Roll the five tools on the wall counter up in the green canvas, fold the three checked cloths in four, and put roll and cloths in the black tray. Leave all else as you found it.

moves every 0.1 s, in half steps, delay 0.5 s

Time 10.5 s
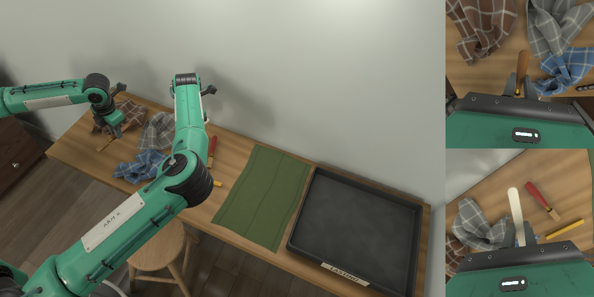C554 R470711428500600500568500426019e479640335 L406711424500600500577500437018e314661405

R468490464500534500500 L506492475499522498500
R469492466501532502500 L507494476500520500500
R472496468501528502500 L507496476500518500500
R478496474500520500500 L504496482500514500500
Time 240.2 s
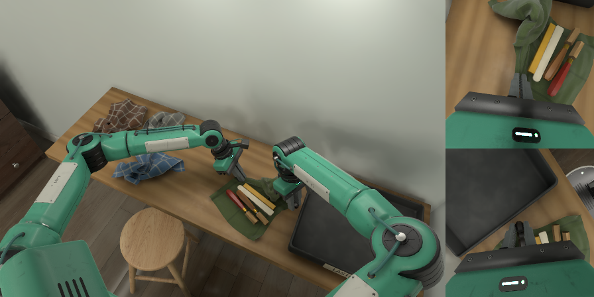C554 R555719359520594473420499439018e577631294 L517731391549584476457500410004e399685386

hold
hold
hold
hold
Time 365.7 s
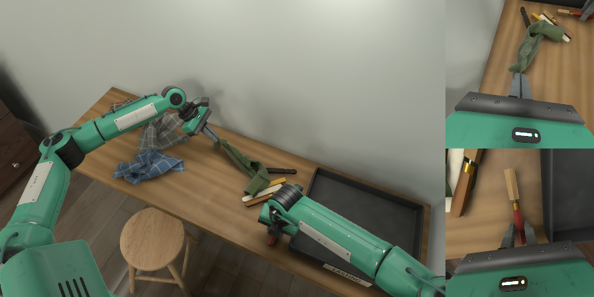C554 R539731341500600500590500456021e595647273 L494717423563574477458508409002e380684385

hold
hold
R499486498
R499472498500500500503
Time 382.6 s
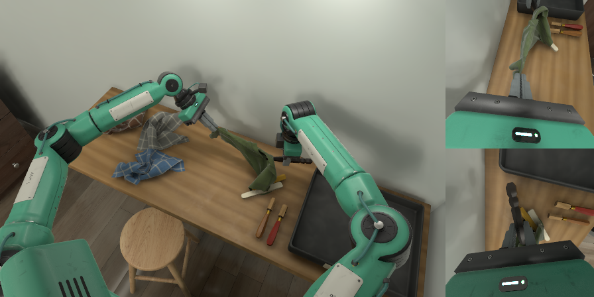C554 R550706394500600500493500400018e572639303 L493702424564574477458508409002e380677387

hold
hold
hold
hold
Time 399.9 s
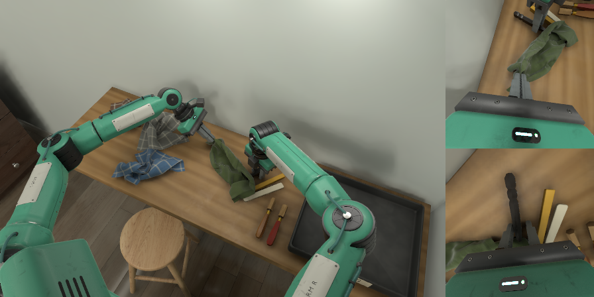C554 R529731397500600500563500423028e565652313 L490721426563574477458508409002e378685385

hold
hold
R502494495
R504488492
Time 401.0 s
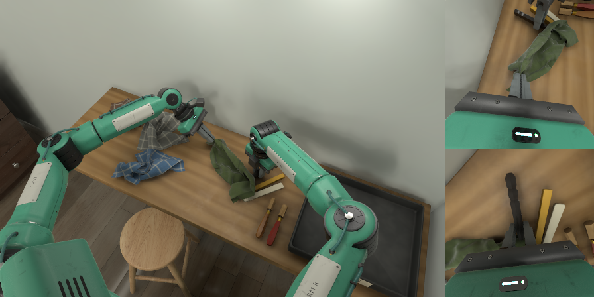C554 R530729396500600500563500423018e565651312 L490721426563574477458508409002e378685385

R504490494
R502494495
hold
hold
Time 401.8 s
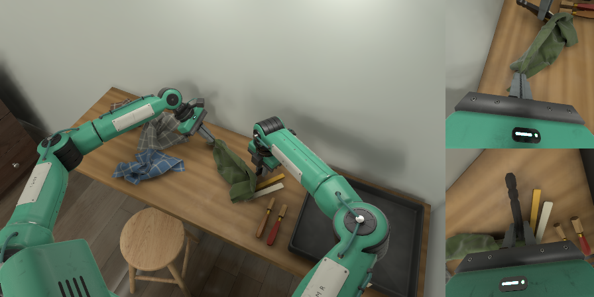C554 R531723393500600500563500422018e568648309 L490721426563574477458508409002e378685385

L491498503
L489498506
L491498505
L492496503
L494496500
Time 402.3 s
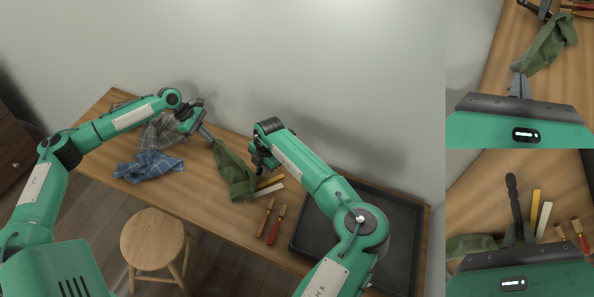C554 R531723393500600500563500422018e568648309 L489721426563574477458508409002e378685385

hold
hold
hold
L496498501
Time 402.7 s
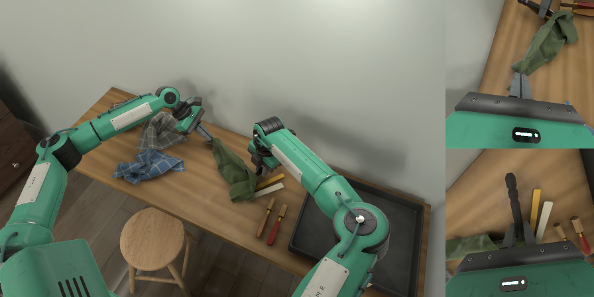C554 R531723393500600500563500422018e568648309 L488721428564574477458508409002e377685385

L494498502
L492496503
L491496503
L489496506
L491496505
L492496503
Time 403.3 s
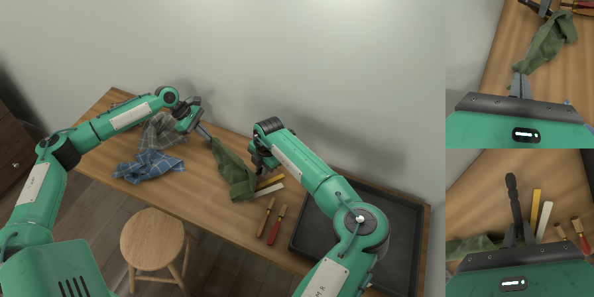C554 R531723393500600500563500422018e568648309 L487721428564574477458508409002e377685385

L492496503
hold
hold
hold
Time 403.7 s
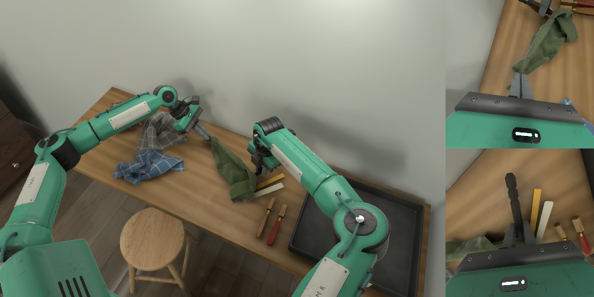C554 R531723393499600500563500422018e568648309 L486721429564574477458508410002e377685385

hold
L495496504
L491496505
L489496506
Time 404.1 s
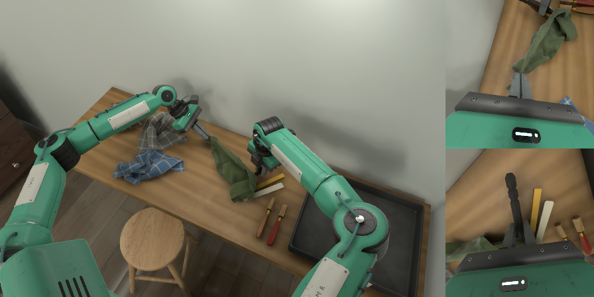C554 R531723394499600500563501422018e568648309 L485721429563574477458507410002e376685385

L487496507
L486496509
L486496509
L488494508
L490494508
hold
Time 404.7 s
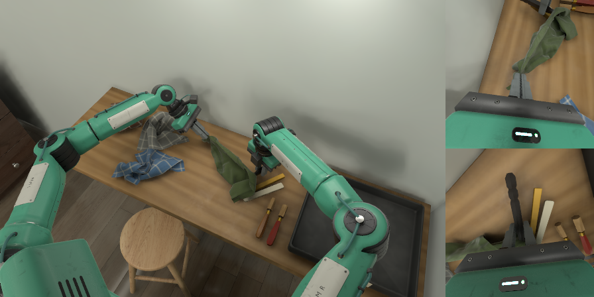C554 R531723394499600500563501422018e568648309 L484721429563574476458507410002e376685384

hold
L490496508
L486496509
L484494510
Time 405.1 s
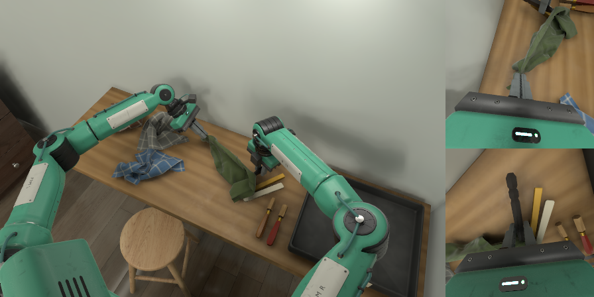C554 R530723394499600500562501422018e568648309 L483721430564573476458507410002e376685384

L482494510
L481494513
R510500492 L481494513e499490503
L483494512
L485494512
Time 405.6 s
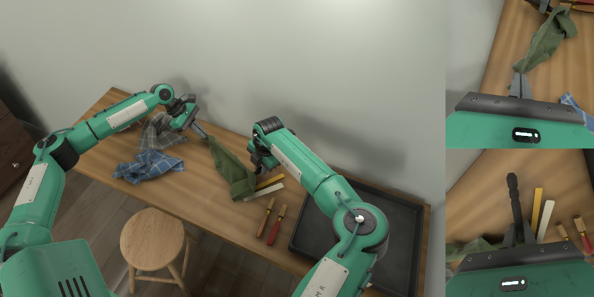C554 R530723394499600500562501422018e568648309 L483721431564573476457507410002e376685384

hold
hold
hold
R511502490499496496500
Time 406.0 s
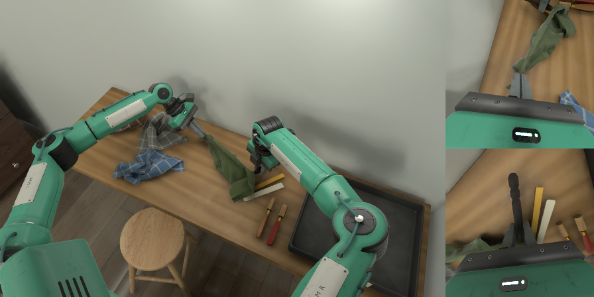C554 R530723394499600501562501422018e568648309 L482721431564573476457507410002e375685384

L486496509
R513500489 L485496512
L481494513
L479494514
L478494516
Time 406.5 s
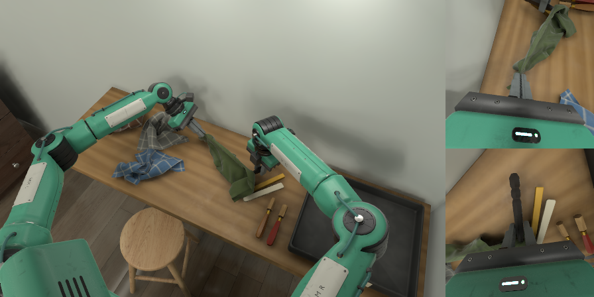C554 R530723394499600501562501422019e568648309 L481721432564573476457507410002e375684384

L476496517
L478496516
L478496516
L480494515
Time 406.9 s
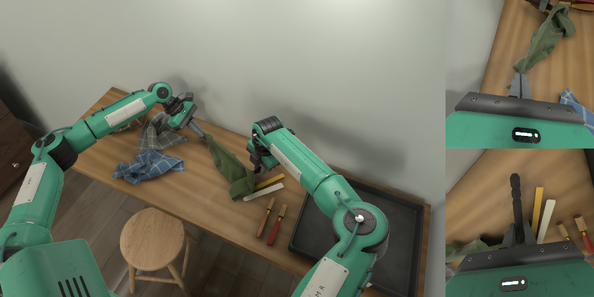C554 R530723394499600501562502422019e568648309 L481721432564573476457507410002e375684384

hold
hold
hold
hold
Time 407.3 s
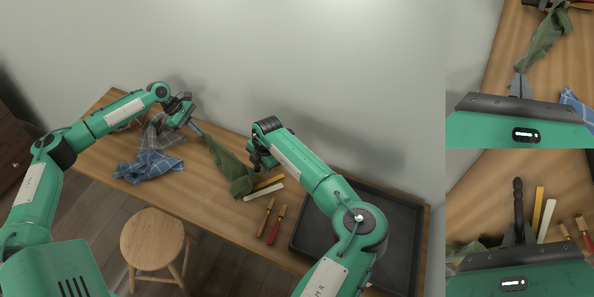C554 R530723394499600501562501422019e567648310 L480721433564573475457507410002e374684384

hold
hold
hold
hold
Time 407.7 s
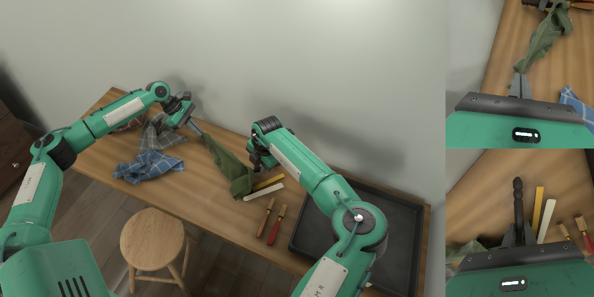C554 R530723394499600501562501422019e567648310 L479721433564573475457507410002e374684384

hold
hold
hold
hold
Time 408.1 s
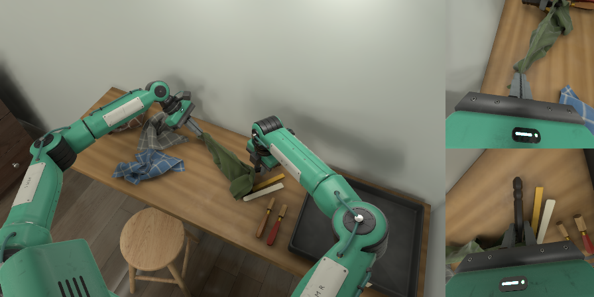C554 R530723394499600501562501422019e567648309 L479721433564573476457507410002e374684384

hold
R512498492499502496500 L490494508
R511496490501506496500
R512494487502512493500 L490492508
R512494487503516490500 L489490506
R512492487503520490500 L491488505
R512492487503520490500 L489488506
R512492487503520490500 L492490507
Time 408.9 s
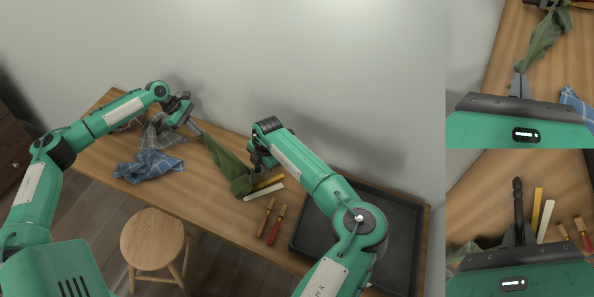C554 R530722394500600501561500420019e567647309 L479721433564573476457507410002e374684384

R512492487503520490500 L492490507
R512492487503520490500 L491490505
R511492488501520491500e492484501 L491490505
R510494486499520492500 L491490505
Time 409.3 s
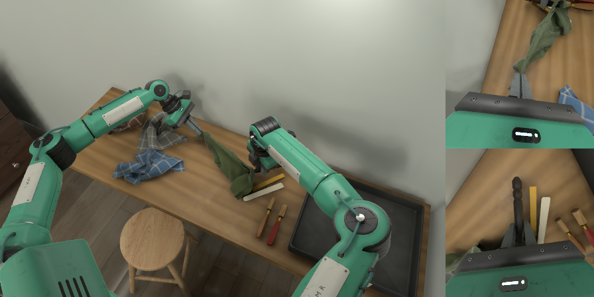C554 R531721393505600503551500414019e568645309 L479720433564573476457507410002e374684384

R510494486500520494500
R510494486500522494500 L491492505
R510494486498522494500 L491490505
R508496487498522494500 L491490505
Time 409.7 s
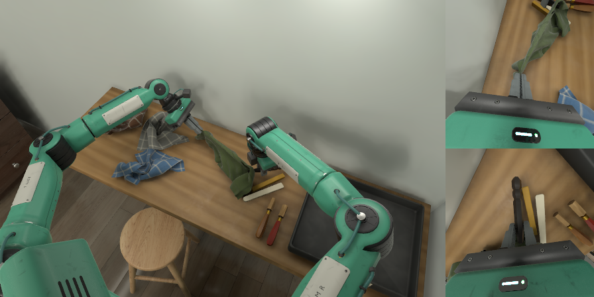C554 R531720392511599505537501407019e567642308 L479718433564573476457507410002e374683384

R508496487498522494500 L491492505
R508496487498522494500 L493492505
R508496487498522494500 L493490505
R508496487500522494500
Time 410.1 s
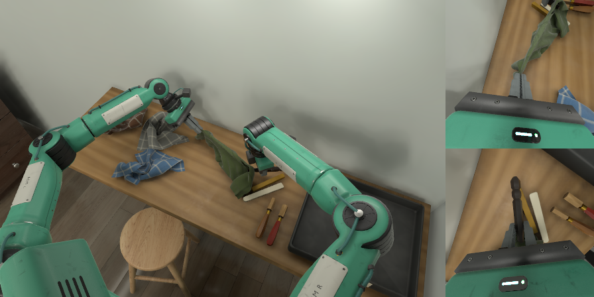C554 R532718391515599504521501402019e566639309 L479717433564573476458507410002e374683384

R508496487499522492500 L493492505
R508496487497524492500 L493492505
R508496487498524494500 L493492505
R508496487499520496500 L493492505
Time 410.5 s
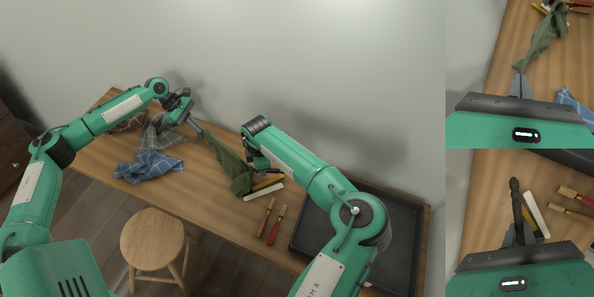C554 R532717390518598500503500400018e564637310 L479716433564573476458507410002e374682385

R508496487498518494500
R509498488498514494500
R507500491499510496500
L491494505
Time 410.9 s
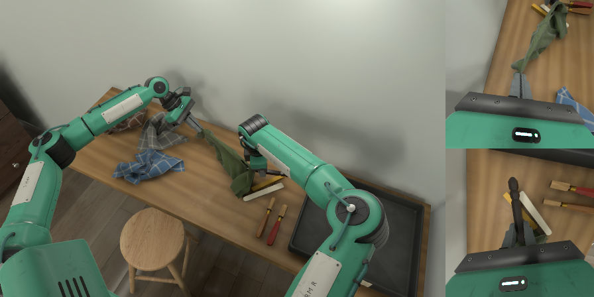C554 R532717389521598497488500401018e562636310 L479716433564573476458507410002e374682385

hold
hold
hold
R508500493499498498500
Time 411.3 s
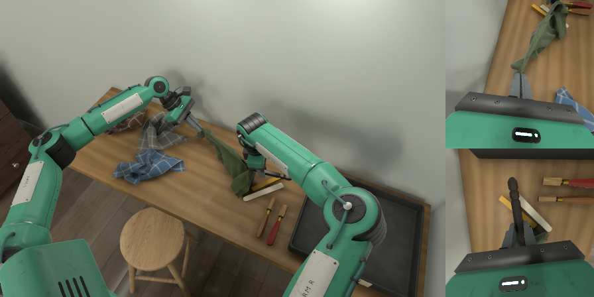C554 R531716388522597494475500403018e561635311 L479715433564573476458507410002e374682385

R508500493499494496500 L491496505
R511500494497488497500 L489496506
R509500495497486499500 L488496508
R509500497499486498500 L488496508
R511500496499484498500 L488494508
R511500494497484497500 L486494509
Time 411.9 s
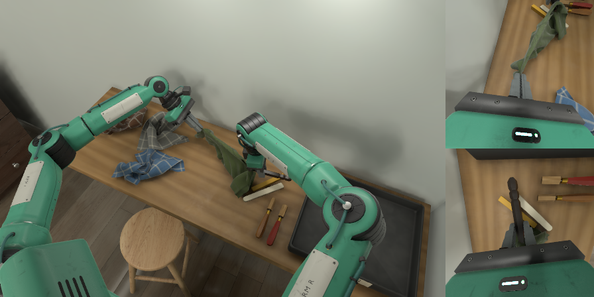C554 R531716388522597494474501404018e561635311 L479715433564573476458507410002e374682385

R511502494497484497500e498500501 L486494509
R511502494499484496500 L485496512
R513500495499484498500 L485496512
R513500493497486499500 L487496511
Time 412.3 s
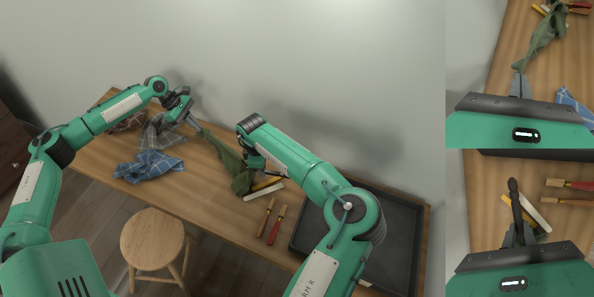C554 R531716389523597497484501401018e561636311 L479715434564573476457507410002e374682385

R513502493497488497500 L487496511
R512502492497490497500
R512502492497492497500 L484496510
hold
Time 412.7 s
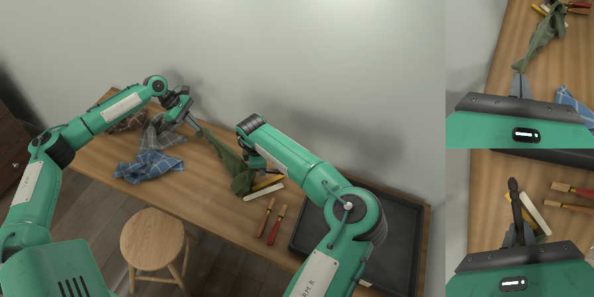C554 R531716389523597499493501400018e561635311 L478715434564573476457507410002e374682385

R513502489
hold
hold
L485494512
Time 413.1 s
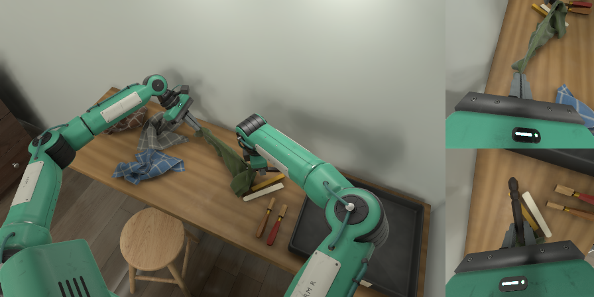C554 R531716390523597501502501400018e562635310 L478715435564573476457507410002e374682385

L481494513
L479494514
L480496515
L480496515
L478496516
hold
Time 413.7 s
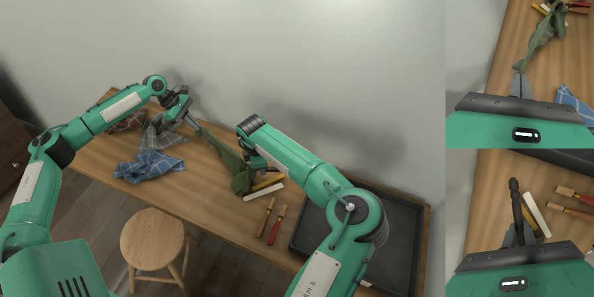C554 R531716390523597502503501400018e562635310 L477715435564573476457507410002e374682385

hold
hold
hold
hold
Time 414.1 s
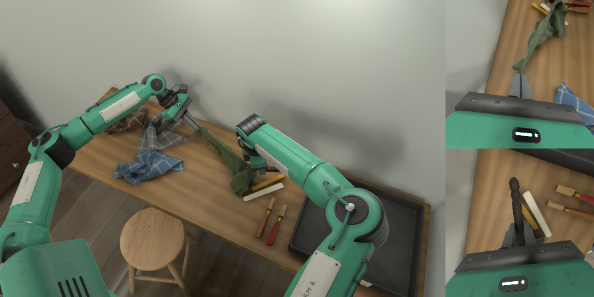C554 R531716390523597502503501400018e562635310 L476715435564573475457507410002e373682385

L480494515
L479494518
L477494519
L477494519
L475494519
R518504485496498495500 L475494519
hold
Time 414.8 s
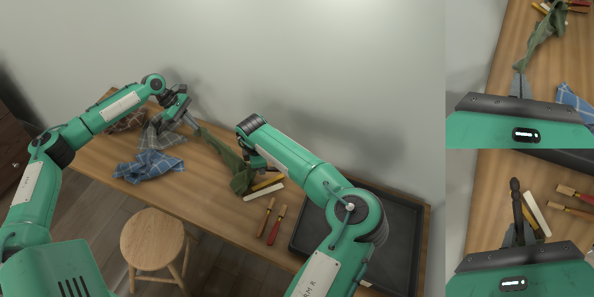C554 R531716391522597502503501400018e562635310 L476715436564573475457507410002e373682385

hold
hold
hold
hold
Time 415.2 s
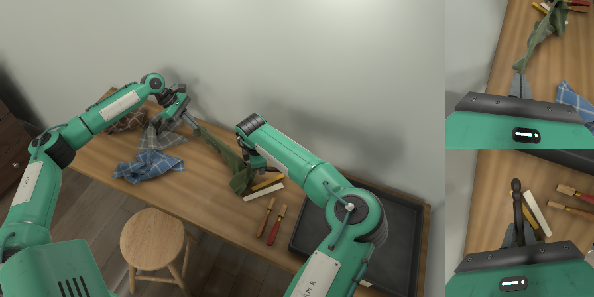C554 R531716391522597502503502400019e562635310 L475715436564573475457507410002e374682385

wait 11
R521504486502498495500 L480494515
R521504486509498495500
R521502486517498494500 L481494513
R520502485523498494500 L483494512
R519502487528498495500 L483494512
R519502487528500495500 L483494512
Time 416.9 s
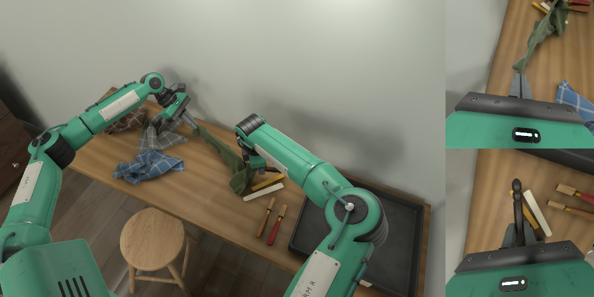C554 R530716391522597502503502400019e562635310 L475715437564573475456507410002e374682385

R517504488526500495500
R515502488526500495500 L483494512
R515502488528500495500
R513500489528500495500e517494481
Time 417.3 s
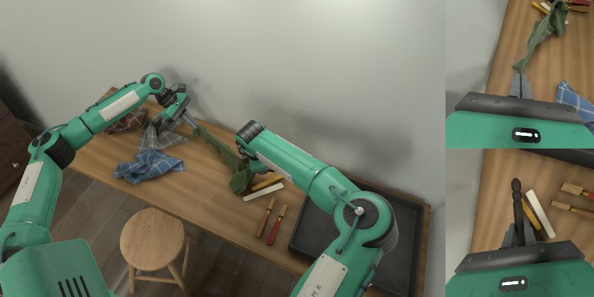C554 R531716391523596515503515401019e565633307 L475715436564573475457507410002e374682385

R511502490528498495500e514498485
R511502490528500495500 Le501492502
R511502490528500495500
R511502490528500495500
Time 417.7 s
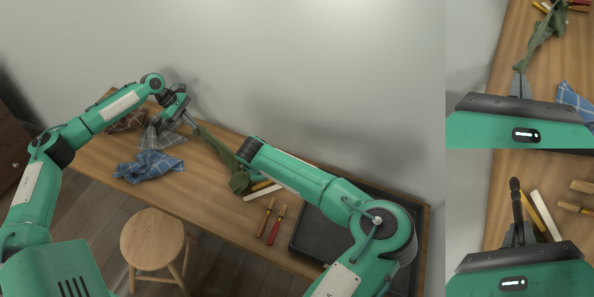C554 R531716391524590536503536407018e570631301 L475716436564573475457507410002e373682385

R511502490524500496500
R511500490522502496500
R511500490516502497500
R509502490509500497500
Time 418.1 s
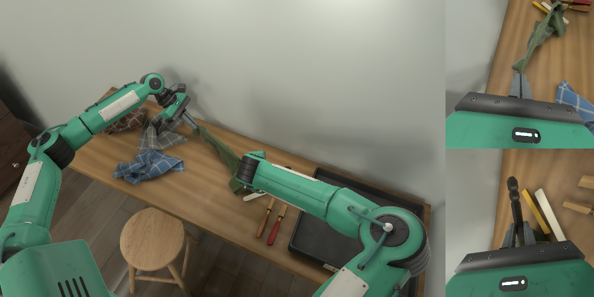C554 R531716391525580555504556417018e574630298 L475716437564573475457507410002e373682385

R512502492506500498500
R511502490501502497500
hold
hold
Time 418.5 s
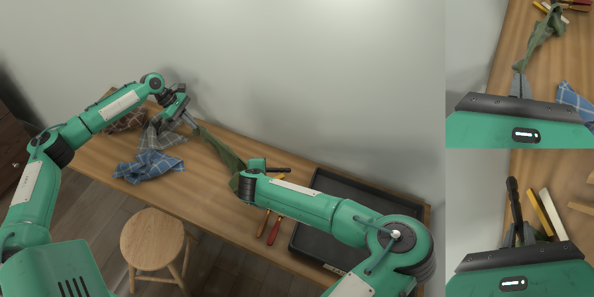C554 R532716391526566570505572431018e578636296 L475715437564573476457507410002e373682385

hold
hold
hold
hold
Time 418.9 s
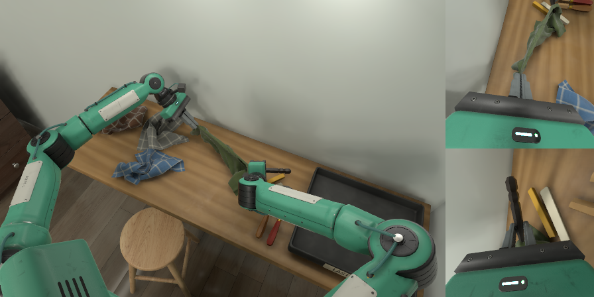C554 R532716391526563573505575434018e579637295 L475715437564573476457507410002e373682385

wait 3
L495494504
L502496499
L513498493
L522500490
L527502486
L530506483
L534508482e522502503
